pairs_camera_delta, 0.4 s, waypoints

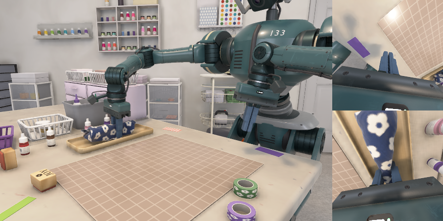R -180 83 817, -4 97 26, -67 -22 71, 18. L 237 48 651, -18 96 22, -98 -20 3, 2. Base. Camera 271, -1 -98 -21

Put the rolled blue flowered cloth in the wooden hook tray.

R: position x=+0 y=+1 z=+0 rotation rx=+0.0 ry=+0.0 rz=-0.1 grip=+15 | L: position x=+0 y=+0 z=+0 grip=+4 | base forward=+0 left=+0 turn_left=+0.0
